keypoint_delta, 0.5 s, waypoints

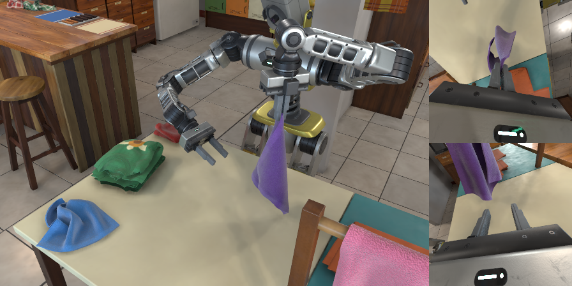R 14 674 915, 68 36 -65, -69 0 -72, 46. L 173 475 830, -1 100 -1, 95 1 30, 4. Base. Camera 1659, 0 56 83, 100 -1 0

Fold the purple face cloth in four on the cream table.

R507507488507489504510489502 L510499506497501495504501508 B500500500
